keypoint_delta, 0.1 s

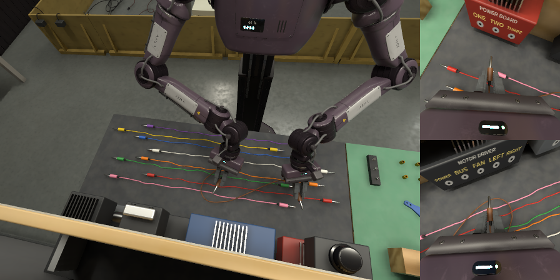R -24 795 237, -27 82 -50, -88 -1 47, 13. L 249 796 184, 7 82 -57, -99 0 -12, 13. Base. Camera 1731, -7 89 45, 100 7 0

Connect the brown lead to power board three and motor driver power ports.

R532508497511500501531500483 L504508504490500505466500495 B500500500
